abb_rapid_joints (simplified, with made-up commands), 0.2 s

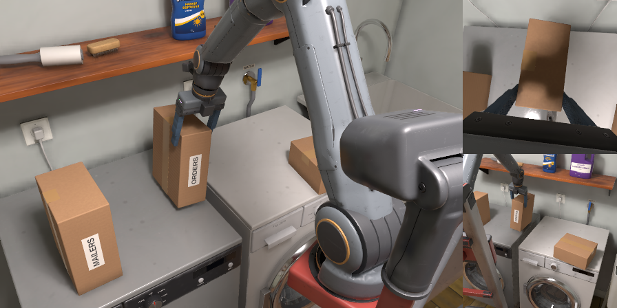R joints 20 27 108 13 31 -12, 598 -188 1098, 28 2 -96, -30 -95 -11, 99. Torso joints 787. Camera -147 538 1774, 52 -63 -58, -76 -65 3
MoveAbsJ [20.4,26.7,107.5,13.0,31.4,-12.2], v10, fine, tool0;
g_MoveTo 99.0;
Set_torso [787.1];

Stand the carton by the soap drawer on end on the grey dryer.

MoveAbsJ [15.5,28.5,105.0,3.4,30.3,-2.4], v200, fine, tool0;
g_MoveTo 93.1;
